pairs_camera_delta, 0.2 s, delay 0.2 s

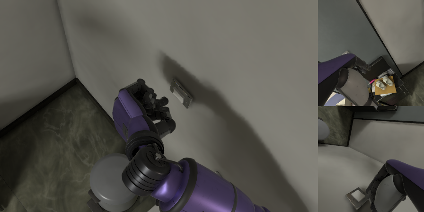R 11 -13 1277, 56 -44 70, -83 -32 46, 0, tips 37 77 141, 30 84 218, 11 76 130, -17 70 116, -39 68 105. L -704 307 1034, -8 34 94, 65 73 -21, 168, tips 26 19 216, 37 -182 218, 7 -183 219, -22 -184 213, -49 -181 180. Camera 2485, 8 -34 -94

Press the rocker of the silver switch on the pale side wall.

R: position x=+28 y=-7 z=+25 thumb thumb_x=+0 thumb_y=+0 thumb_z=+0 index index_x=+0 index_y=+0 index_z=+0 middle middle_x=+0 middle_y=+0 middle_z=+0 ring ring_x=+0 ring_y=+0 ring_z=+0 little little_x=+0 little_y=+0 little_z=+0 | L: position x=+0 y=+0 z=+0
